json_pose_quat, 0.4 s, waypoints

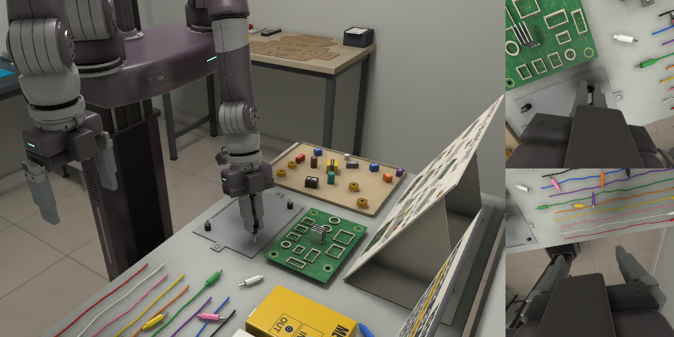R 299 -428 243, 0 1 -100, 0 -100 -1, 94. L 402 -129 47, 24 -16 -96, -51 -86 2, 12. Base. Camera 833 -740 606, -50 71 -50, 82 57 -2
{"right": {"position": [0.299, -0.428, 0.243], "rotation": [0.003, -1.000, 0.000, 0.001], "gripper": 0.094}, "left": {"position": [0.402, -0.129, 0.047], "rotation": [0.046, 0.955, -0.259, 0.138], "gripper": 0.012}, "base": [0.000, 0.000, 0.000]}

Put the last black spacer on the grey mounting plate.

{"left": {"position": [0.402, -0.129, 0.036], "rotation": [0.046, 0.955, -0.259, 0.139], "gripper": 0.000}}
